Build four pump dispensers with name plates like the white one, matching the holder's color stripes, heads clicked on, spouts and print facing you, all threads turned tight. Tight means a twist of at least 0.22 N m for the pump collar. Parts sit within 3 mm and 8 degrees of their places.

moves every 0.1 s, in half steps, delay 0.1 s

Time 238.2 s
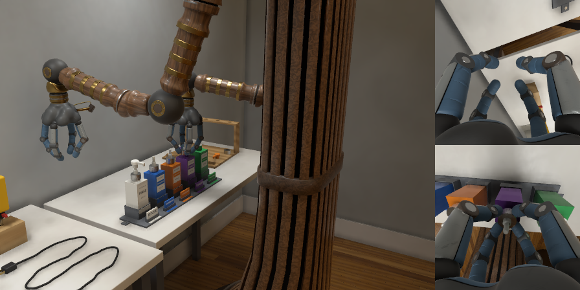C518 R469633654497600495593505537032t500473679i526500679m499525679r474500679e573571639 L369617595500600501599500489050t500535678i534500679m500465679r465500679e463567556

R501500499507408499500t500498500i502499500m501502500r498500500
R501500499507402499500t500496500i503499500m501504500r496500500
R503498500506402500500i504500500m500505500r495500500
R503498500504404502500
R503498500501404501500
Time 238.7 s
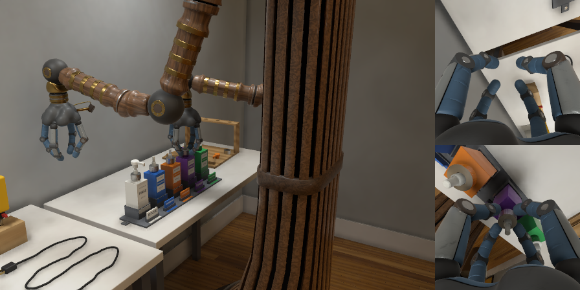C518 R469634654500600500530500595041t500469679i530499679m500530679r470500679e573572644 L369617595500600501599500489050t500535678i534500679m500465679r465500679e463567556

R503500500500406500500
R503500500500406500500
R501498501500406500500
R501498501500406500500
R503500500500406500500
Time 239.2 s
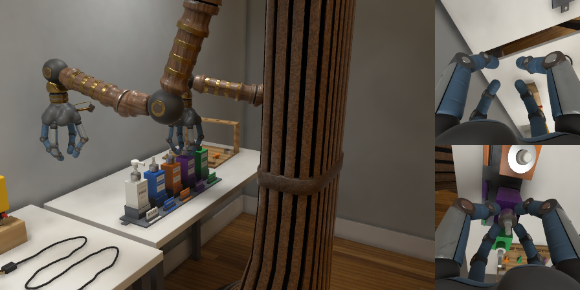C518 R469633654499600500443500582043t500469679i531500679m500531679r468500679e573572647 L369617595500600501599500489050t500535678i534500679m500465679r465500679e463567556

R503500500500406500500
R503498500500406500500
R503498500500406500500
R501500501500406500500
R501500501500406500500
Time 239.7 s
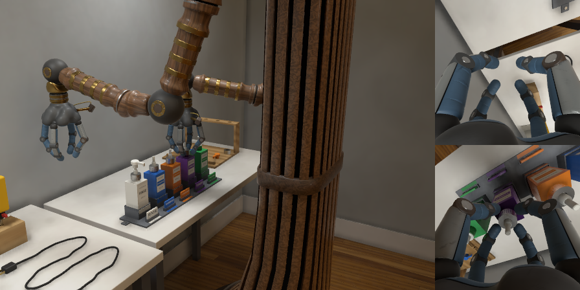C518 R469634654500600499400500504043t500469679i531500679m500531679r468500679e573572649 L369617595500600501599500489050t500535678i534500679m500465679r465500679e463567556

R501498499500406500500
R503498500500408500500
R503500500501408501500
R503500500501406501500
R503498500500412500500
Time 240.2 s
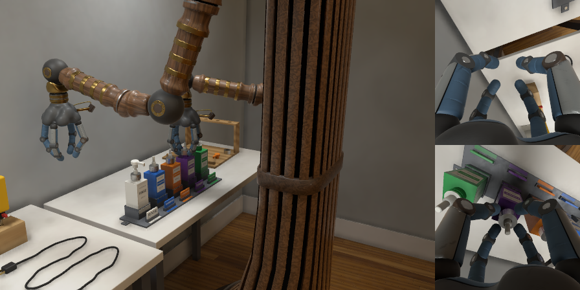C518 R469634654500600500435500424043t500469679i531500679m500531679r468500679e573573651 L369617595500600501599500489050t500535678i534500679m500465679r465500679e463567556

R503498500500430500500
R503500500500450500500
R503500500500476500500
hold
R501498501501500501500
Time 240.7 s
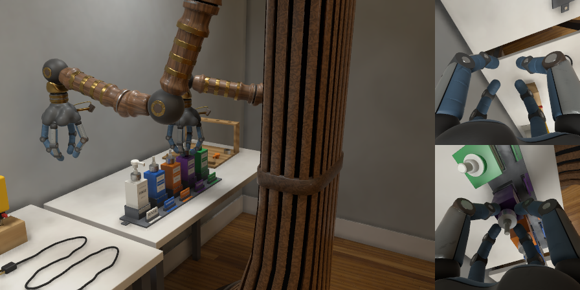C518 R469634654500600499478500402043t500469679i531500679m500531679r468500679e573573652 L369617595500600501599500489050t500535678i534500679m500465679r465500679e463567556

hold
R503500500500500500500
Rt500504500i497500500m500496500r504500500
R503500500500502500500t500505500i496500500m500495500r505500500
R503498500500504500500t500505500i496500500m500494500r505500500
